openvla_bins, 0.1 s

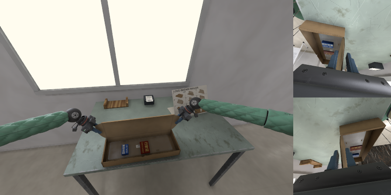R 234 188 848, -57 71 41, 16 59 -79, 22. L -337 238 771, 56 62 55, -14 -58 80, 25. Base. Camera 1650, 0 -83 -55

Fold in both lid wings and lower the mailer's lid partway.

128 128 128 128 128 128 51 128 128 128 128 128 128 56 128 128 128
